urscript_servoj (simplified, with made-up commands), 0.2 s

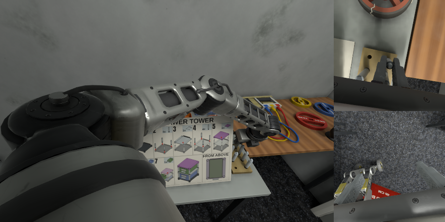R joints -5 110 9 106 110 -88 18, 359 -428 353, 0 0 -100, 0 -100 0, 110. L joints 79 11 -119 45 81 -63 -76, 599 208 62, 19 32 -93, 86 -51 0, 13. Torso joints 469. Base. Head 56 40. Camera 88 70 592, 43 63 -64, 83 -56 0
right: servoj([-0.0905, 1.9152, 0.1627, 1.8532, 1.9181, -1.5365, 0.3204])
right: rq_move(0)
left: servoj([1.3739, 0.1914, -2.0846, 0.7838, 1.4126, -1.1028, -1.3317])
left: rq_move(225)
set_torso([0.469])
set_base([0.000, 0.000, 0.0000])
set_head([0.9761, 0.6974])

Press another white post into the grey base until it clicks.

left: servoj([1.4043, 0.2128, -2.0779, 0.8290, 1.4106, -1.1243, -1.3220])
left: rq_move(255)
set_base([0.000, 0.000, 0.0001])
set_head([0.9738, 0.6972])
